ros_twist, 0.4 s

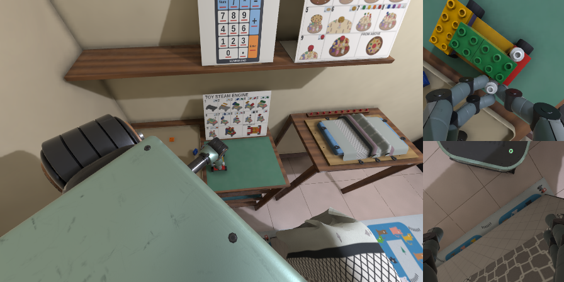R 103 -332 688, 0 0 -100, 97 26 0, 126, tips 0 -75 146, 12 74 147, -12 74 147. L 392 306 877, 7 12 -99, -13 -98 -13, 3, tips 0 11 145, 12 -14 147, -12 -5 143. Base. Head 44 56. Camera 101 49 1685, 40 39 -83, 69 -72 0

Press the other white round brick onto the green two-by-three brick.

right_twist: {linear: {x: -0.001, y: 0.000, z: 0.000}, angular: {x: 0.00, y: 0.00, z: 0.00}}
right_gripper: {position: 0.126}
right_thumb: {thumb_x: 0.000, thumb_y: 0.000, thumb_z: 0.000}
right_index: {index_x: 0.000, index_y: 0.000, index_z: 0.000}
right_middle: {middle_x: 0.000, middle_y: 0.000, middle_z: 0.000}
left_twist: {linear: {x: 0.000, y: 0.000, z: -0.011}, angular: {x: 0.00, y: 0.00, z: 0.00}}
left_gripper: {position: 0.000}
left_thumb: {thumb_x: 0.000, thumb_y: 0.000, thumb_z: 0.000}
left_index: {index_x: 0.000, index_y: 0.002, index_z: -0.003}
left_middle: {middle_x: 0.000, middle_y: 0.000, middle_z: 0.000}
cmd_vel: {linear: {x: 0.000, y: 0.000}, angular: {z: 0.000}}
head: {pan: 0.00, tilt: 0.00}
